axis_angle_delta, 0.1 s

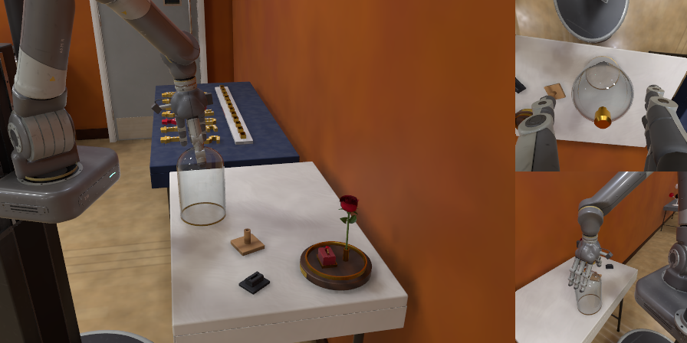R 335 282 224, 10 4 -99, -44 90 0, 152, tips 0 -93 176, 30 89 181, 0 90 178, -30 91 178. Camera 754 -898 725, -18 89 -42, 98 20 0

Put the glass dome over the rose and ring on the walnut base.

position: 0.3 0.1 -3.0; rotation: 0.89 -0.45 0.03 0.4; gripper: 15.2; thumb: 0.0 0.1 0.1; index: 0.0 0.7 -0.4; middle: 0.0 0.0 0.0; ring: 0.0 0.0 0.0
